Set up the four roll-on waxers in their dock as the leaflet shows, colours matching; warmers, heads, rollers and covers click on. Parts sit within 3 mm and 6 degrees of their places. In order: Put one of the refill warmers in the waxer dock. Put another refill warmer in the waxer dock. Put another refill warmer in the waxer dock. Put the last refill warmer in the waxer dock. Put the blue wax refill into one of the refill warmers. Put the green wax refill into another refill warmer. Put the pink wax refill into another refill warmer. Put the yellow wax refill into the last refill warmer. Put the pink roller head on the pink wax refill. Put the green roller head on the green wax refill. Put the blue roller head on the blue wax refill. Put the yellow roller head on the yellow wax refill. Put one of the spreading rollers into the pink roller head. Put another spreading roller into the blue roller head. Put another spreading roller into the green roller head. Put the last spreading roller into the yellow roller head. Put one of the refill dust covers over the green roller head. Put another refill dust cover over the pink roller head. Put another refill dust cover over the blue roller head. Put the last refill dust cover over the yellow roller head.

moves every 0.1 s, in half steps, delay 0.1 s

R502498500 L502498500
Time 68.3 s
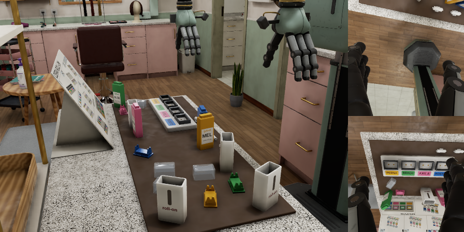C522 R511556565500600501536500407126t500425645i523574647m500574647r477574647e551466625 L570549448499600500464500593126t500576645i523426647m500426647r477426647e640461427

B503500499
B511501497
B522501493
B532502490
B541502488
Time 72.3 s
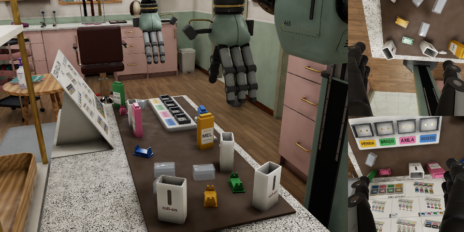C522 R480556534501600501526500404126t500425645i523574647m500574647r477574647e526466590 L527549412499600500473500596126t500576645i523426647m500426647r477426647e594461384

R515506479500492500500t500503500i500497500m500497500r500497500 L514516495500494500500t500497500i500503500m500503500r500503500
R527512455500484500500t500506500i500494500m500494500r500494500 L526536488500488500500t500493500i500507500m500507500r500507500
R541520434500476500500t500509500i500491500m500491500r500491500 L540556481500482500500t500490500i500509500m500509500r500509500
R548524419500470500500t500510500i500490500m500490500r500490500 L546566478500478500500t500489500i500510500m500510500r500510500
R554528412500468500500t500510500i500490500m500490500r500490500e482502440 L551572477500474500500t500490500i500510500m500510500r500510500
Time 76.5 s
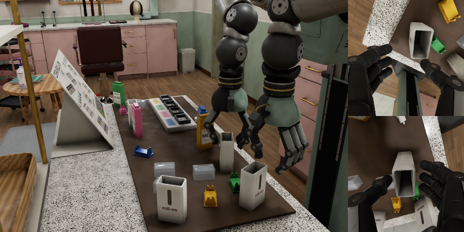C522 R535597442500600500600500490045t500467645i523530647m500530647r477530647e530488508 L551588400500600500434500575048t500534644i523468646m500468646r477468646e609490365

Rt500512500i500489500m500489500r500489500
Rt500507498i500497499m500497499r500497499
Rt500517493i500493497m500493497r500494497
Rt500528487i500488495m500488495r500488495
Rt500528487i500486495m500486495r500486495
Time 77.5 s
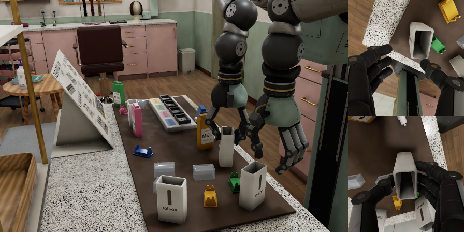C522 R534592444499600500600501491028t500477644i523522646m500522646r477522646e530485511 L551588400500600500434500575048t500534644i523468646m500468646r477468646e609490365

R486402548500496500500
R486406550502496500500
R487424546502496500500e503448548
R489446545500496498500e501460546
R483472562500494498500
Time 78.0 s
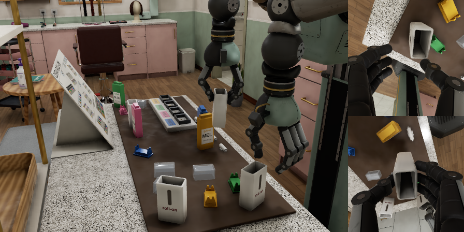C522 R530569456499600500600501494028t500477644i523522646m500522646r477522646e528468526 L551588400500600500434500575048t500534644i523468646m500468646r477468646e609490365

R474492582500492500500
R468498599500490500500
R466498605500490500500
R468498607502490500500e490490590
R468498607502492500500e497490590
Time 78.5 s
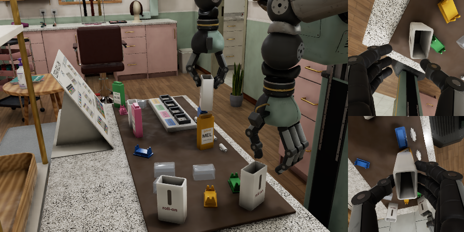C522 R521565480500600499600500503028t500477644i523522646m500522646r477522646e523463553 L551588400500600500434500575048t500534644i523468646m500468646r477468646e610490365

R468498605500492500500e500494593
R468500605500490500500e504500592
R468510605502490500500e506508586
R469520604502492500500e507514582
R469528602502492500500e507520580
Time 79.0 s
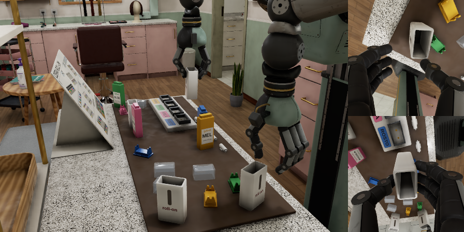C522 R513566506500600500599500511028t500477644i523522647m500522646r477522646e523463574 L551588400500600500434500575048t500534644i523468646m500468646r477468646e610490365

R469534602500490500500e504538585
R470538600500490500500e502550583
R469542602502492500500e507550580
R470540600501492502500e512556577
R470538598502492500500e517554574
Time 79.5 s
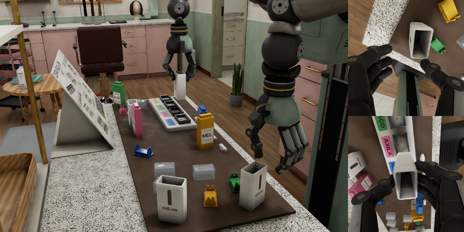C522 R504576533500600500598500519028t500477644i523522647m500522646r477522646e525473598 L551588400500600500434500575048t500534644i523468646m500468646r477468646e610490365

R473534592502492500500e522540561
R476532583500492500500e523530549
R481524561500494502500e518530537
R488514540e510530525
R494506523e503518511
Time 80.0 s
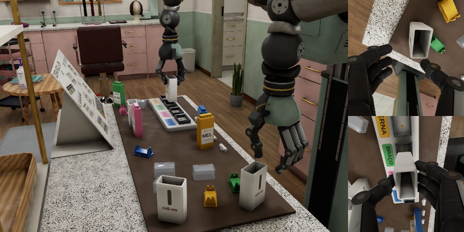C522 R496586555500600499596500526028t500477644i523522647m500522647r477522646e531485614 L551588400500600500434500575048t500534644i523468646m500468646r477468646e610490365

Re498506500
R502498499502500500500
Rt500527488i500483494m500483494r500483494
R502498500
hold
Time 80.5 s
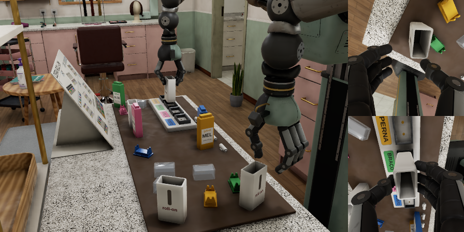C522 R495587558500600500596500527028t500477644i523522646m500522646r477522646e531487616 L551588400500600500434500575048t500534644i523468646m500468646r477468646e610490365

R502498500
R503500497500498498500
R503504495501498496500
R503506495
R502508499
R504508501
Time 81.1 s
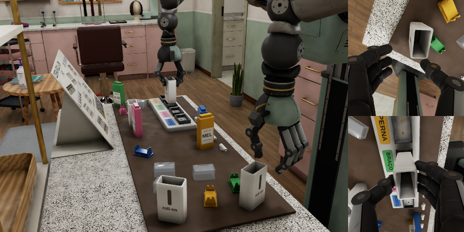C522 R496588557502600501596498527028t500477644i523522646m500522646r477522646e530488614 L551588400500600500434500575048t500534644i523468646m500468646r477468646e610490365

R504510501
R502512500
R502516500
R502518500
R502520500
